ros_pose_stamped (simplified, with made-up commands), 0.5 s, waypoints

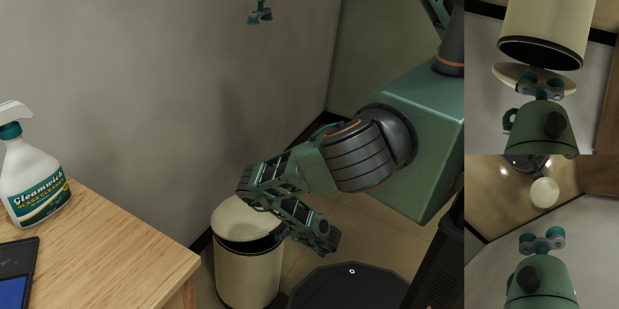R 519 35 1147, 0 0 -100, 0 100 0, 40. L 361 50 472, 85 10 -52, -12 99 -1, 40. Camera -172 737 1473, 59 -52 -61, -66 -75 -1
right_pose: {position: {x: 0.5186, y: 0.0348, z: 1.1469}, orientation: {x: 0.000, y: 1.000, z: 0.000, w: 0.000}}
right_gripper: {position: 0.0400}
left_pose: {position: {x: 0.3615, y: 0.0500, z: 0.4717}, orientation: {x: -0.053, y: 0.869, z: 0.025, w: 0.491}}
left_gripper: {position: 0.0400}

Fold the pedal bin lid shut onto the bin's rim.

right_pose: {position: {x: 0.5185, y: 0.0348, z: 1.1468}, orientation: {x: 0.000, y: 1.000, z: 0.000, w: 0.000}}
left_pose: {position: {x: 0.3491, y: 0.0484, z: 0.4100}, orientation: {x: -0.052, y: 0.894, z: 0.022, w: 0.445}}
